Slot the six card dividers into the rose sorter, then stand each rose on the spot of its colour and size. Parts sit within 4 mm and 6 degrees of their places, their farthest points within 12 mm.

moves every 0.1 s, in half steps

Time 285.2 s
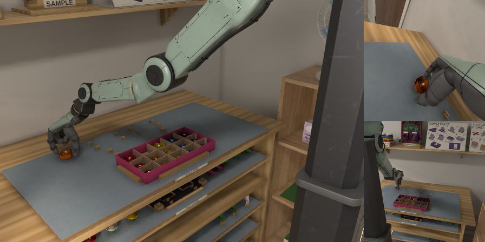C524 R394656524500600499404500527040t519515649i520597650m508552590r487549580e490567475

Rt500505500i500495500
hold
Rt500504500i500495500
Rt500504500i500495500
Ri500495500
Rt501500500i500498500
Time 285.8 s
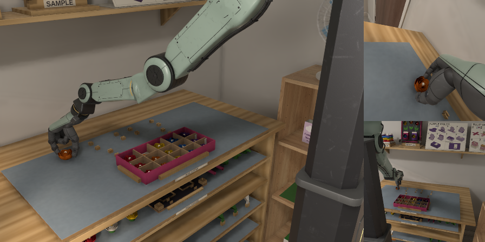C524 R394656524500600499404500527031t519521649i520590650m508552590r487549580e490567475

Rt500504499i500495499m500500498r500500498
R500496500m500499496r500500496
R500482500t500506499i500494499
R502466501m500500496r500500496
R510450500500498500500m500500496r500500497
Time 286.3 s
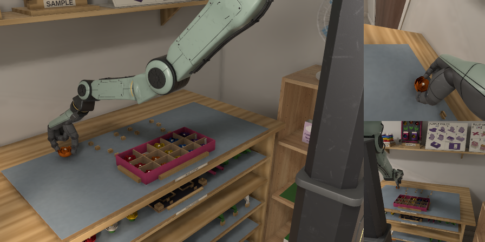C524 R394652524500600500404500527029t519522648i519588650m508551585r487549575e492569474

R524442498500494500500r500501497
R552454497500488500500m500501497r500501498
R578474496500486500500
R595490497498484499500
R600498498498482499500
